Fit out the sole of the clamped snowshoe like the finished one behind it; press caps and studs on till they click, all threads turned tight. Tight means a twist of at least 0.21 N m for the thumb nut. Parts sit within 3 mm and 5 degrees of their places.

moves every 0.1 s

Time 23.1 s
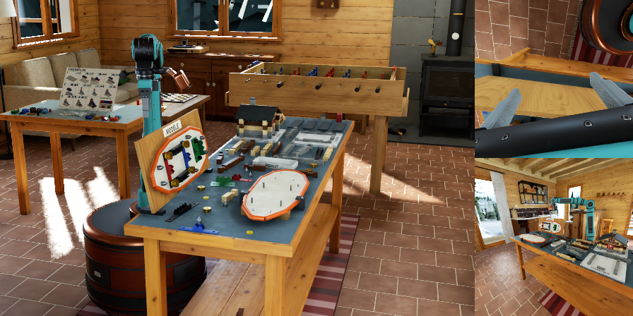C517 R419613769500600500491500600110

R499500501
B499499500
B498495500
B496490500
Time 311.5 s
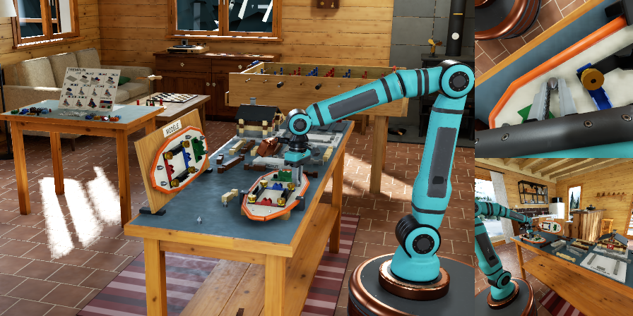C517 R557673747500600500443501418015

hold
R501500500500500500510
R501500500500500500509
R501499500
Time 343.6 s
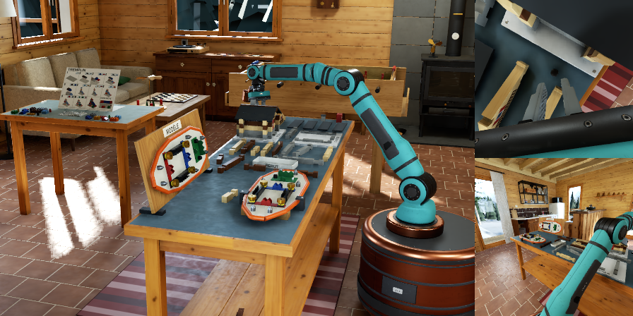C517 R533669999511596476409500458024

hold
R501502498500501500500
hold
R501499499
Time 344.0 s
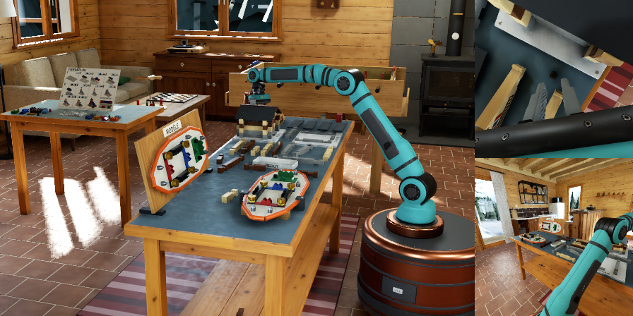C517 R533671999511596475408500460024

hold
R502502499
R503508497
R503516494
R504521493
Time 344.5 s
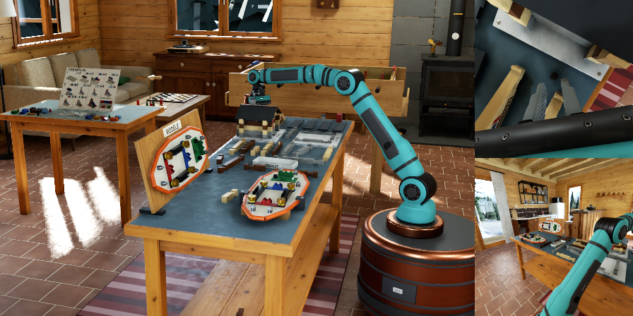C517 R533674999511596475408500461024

R503523492
R504520493
R503514495
R502507497
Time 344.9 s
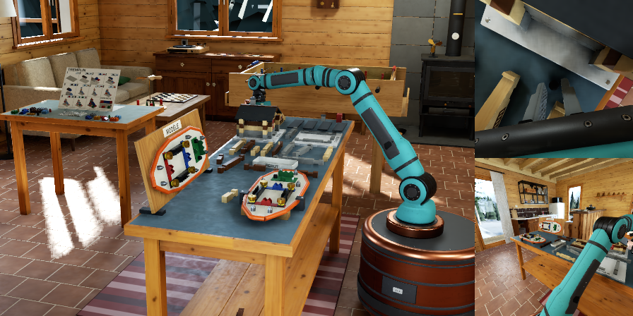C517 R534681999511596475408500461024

hold
R501500499
hold
R501498499500500500476
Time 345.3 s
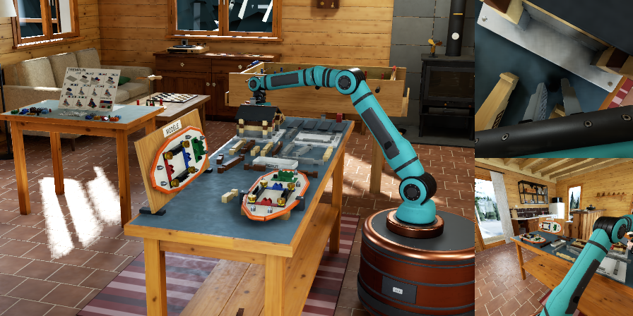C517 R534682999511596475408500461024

R501498499
hold
hold
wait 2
R500486503
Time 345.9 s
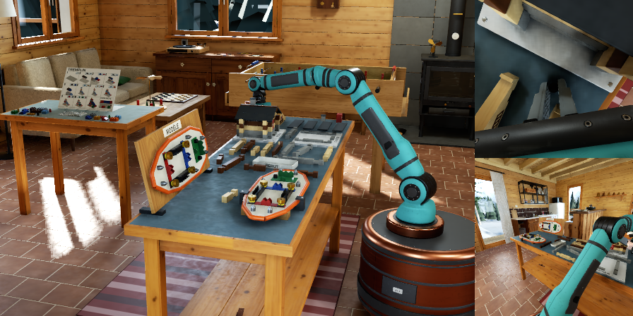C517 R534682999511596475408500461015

R499472506
R501458509
R505452508
R515454505500501500500
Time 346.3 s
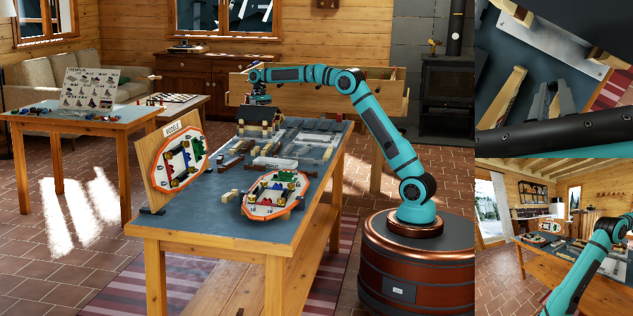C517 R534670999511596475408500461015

R526460500
R540470494500502500500
R551479488
R557488480500502500500
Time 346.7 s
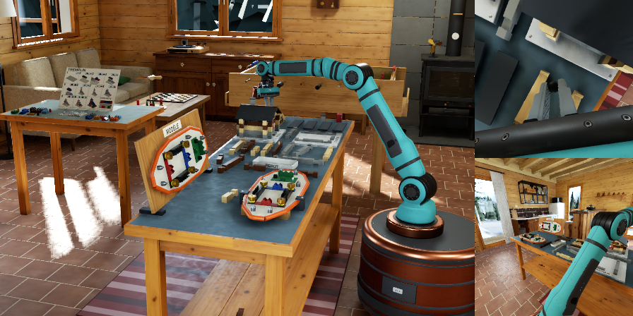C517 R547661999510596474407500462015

R560494472500502500500
R559497462
R558498452500502500500
R554498441500502500500
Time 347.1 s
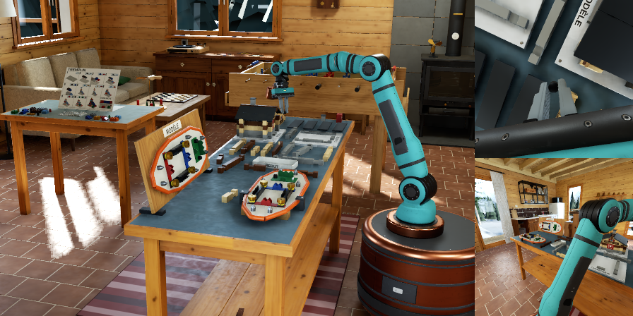C517 R565661997509596474407499464015

R551498433500503500500
R546498427
R542499424500503499500
R537499421
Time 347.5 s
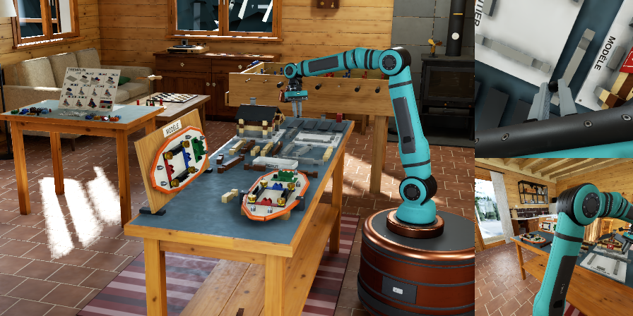C517 R580661974509596474406500467015

R532499419500503500500
R526498417500503500500
R521498415
R515498414500503500500
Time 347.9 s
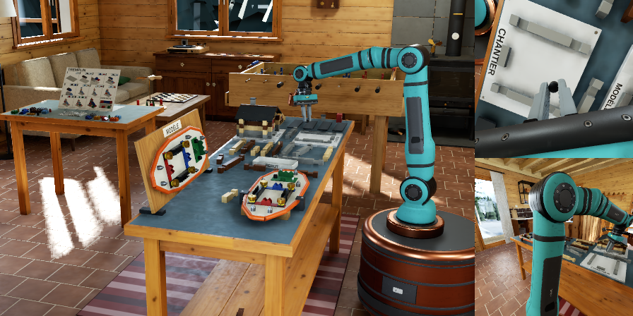C517 R588661951508596474405500470015

R509498414
R503498413499503500500
R498498413499503500500
R492498412
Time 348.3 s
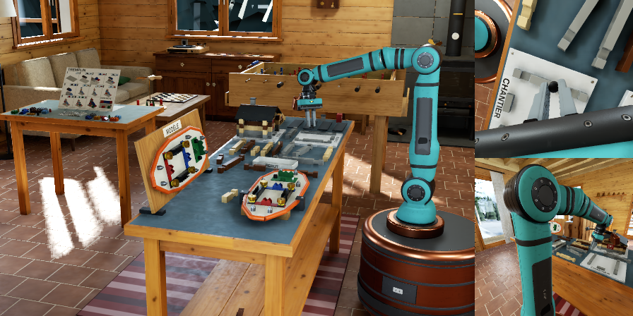C517 R590661920508596474404501473015

R488498413499503501500
R483498413499503501500
R481498413499503501500
R479499413499503500500
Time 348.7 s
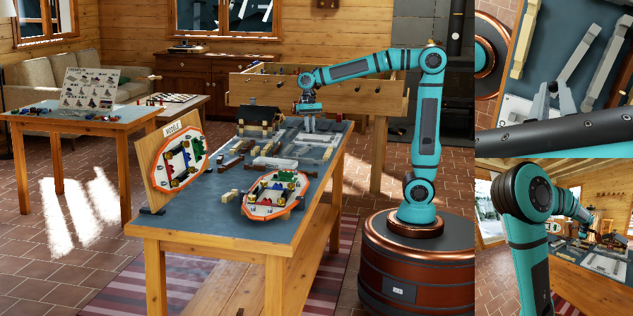C517 R585661892507596474403500476015

R479498413499503500500
R479498413499503500500
R479498413499503500500
R479498413499503501500
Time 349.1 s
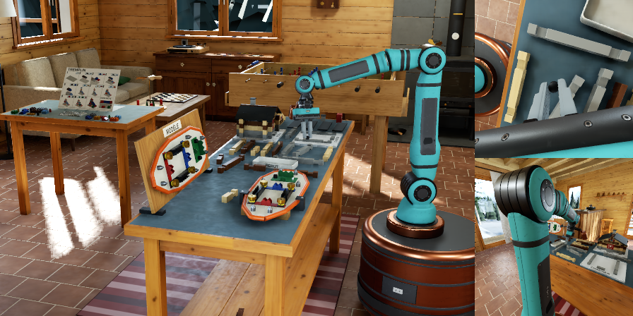C517 R579661868506596474402501479015

R478498413499503501500
R478498413
R478499413499502500500
R478499413
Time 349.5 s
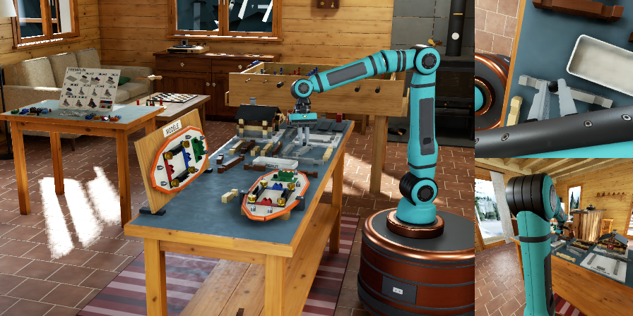C517 R572661837505596474402500482015

R479499413
R479498413
R479498413
R478498413
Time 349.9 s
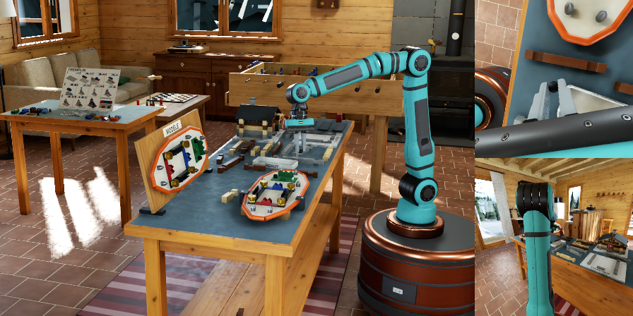C517 R565661810505596474402500482015

R478498413
R478499414
R479499416
R481501423
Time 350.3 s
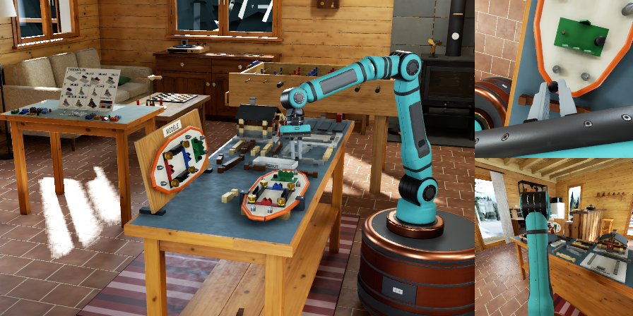C517 R559661783505596474402500482015

R484502432
R488505448
R492507464
R495506480
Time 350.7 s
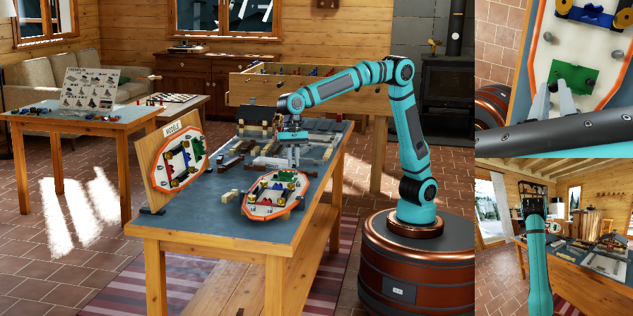C517 R555662767505596474402500482015

R498503491
hold
hold
hold
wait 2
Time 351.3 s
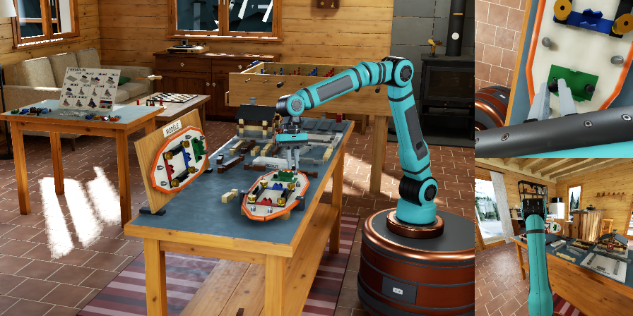C517 R555663764505596473402500482015

hold
R501498503
hold
hold
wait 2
